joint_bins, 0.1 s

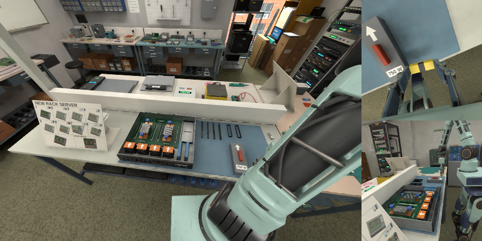R joints 46 20 -10 133 7 28 -43, 228 -285 92, 0 0 -100, -32 -95 0, 67. Torso joints 442. Base. Head -1 47. Camera 0 134 698, 68 -1 -73, -2 -100 0

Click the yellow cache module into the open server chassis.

120 120 128 129 124 134 138 102 128 128 128 128 128 128
